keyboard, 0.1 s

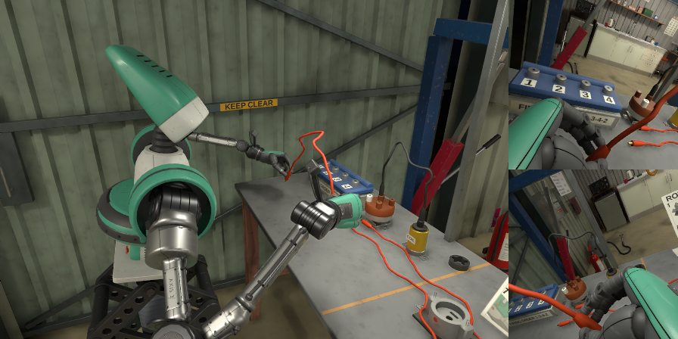R 195 404 744, -5 43 90, 100 -5 8, 10, tips 14 31 125, 24 56 126, 6 56 125, -10 43 56, -22 42 51. L 123 533 1237, 45 53 -71, -87 7 -50, 9, tips 14 -31 124, 23 -55 125, 5 -55 125, -10 -42 56, -22 -41 51. Base. Camera 673, -1 39 92, 100 3 0

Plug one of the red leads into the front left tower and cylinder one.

R> d8 f1 w23 i2 e3 x10 L> d5 r5 w7 k2 q1 l1 x9
